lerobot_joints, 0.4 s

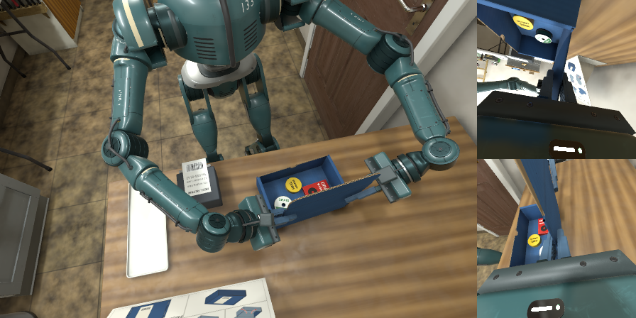R joints 70 23 -68 61 121 -63 111, 588 -3 946, 0 86 -51, 100 0 0, 6. L joints 73 36 -72 54 133 -76 -84, 591 155 944, -2 -86 -51, 100 -2 0, 14. Torso joints 360. Base. Camera 691 -132 1544, -44 9 -90, 32 94 -6
{"right_j1.pos": 70.3, "right_j2.pos": 23.2, "right_j3.pos": -68.2, "right_j4.pos": 61.0, "right_j5.pos": 121.1, "right_j6.pos": -62.9, "right_j7.pos": 111.1, "right_grip.pos": 6, "left_j1.pos": 73.1, "left_j2.pos": 36.4, "left_j3.pos": -72.1, "left_j4.pos": 54.3, "left_j5.pos": 133.1, "left_j6.pos": -76.5, "left_j7.pos": -83.7, "left_grip.pos": 13, "t1.pos": 360.4, "forward.pos": 0.0, "left.pos": 0.0, "turn_left.pos": 0.0}

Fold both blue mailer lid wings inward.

{"right_j1.pos": 70.2, "right_j2.pos": 23.3, "right_j3.pos": -68.2, "right_j4.pos": 61.3, "right_j5.pos": 121.0, "right_j6.pos": -62.5, "right_j7.pos": 111.2, "right_grip.pos": 0, "left_j1.pos": 71.7, "left_j2.pos": 41.0, "left_j3.pos": -70.9, "left_j4.pos": 58.8, "left_j5.pos": 133.0, "left_j6.pos": -75.2, "left_j7.pos": -82.5, "left_grip.pos": 39, "t1.pos": 360.5, "forward.pos": 0.0, "left.pos": 0.0, "turn_left.pos": 0.0}
